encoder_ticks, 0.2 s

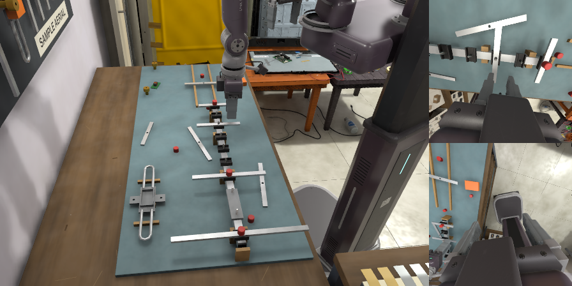R joints -42 34 6 110 0 29 42, 343 67 260, 0 0 -100, 0 -100 0, 94. L joints 63 20 69 95 7 -3 -9, 165 396 98, -1 0 -100, 87 -49 0, 30. Torso joints 831. Base. Camera -537 903 667, 66 -42 -63, -53 -85 2
1571,2439,2119,3304,2048,2380,2525,94,2763,2270,2830,3127,2123,2016,1946,30,831,0,0,2048

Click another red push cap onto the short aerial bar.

1571,2446,2114,3307,2049,2374,2524,94,2628,2252,2874,3105,2086,2016,1944,30,834,0,0,2048
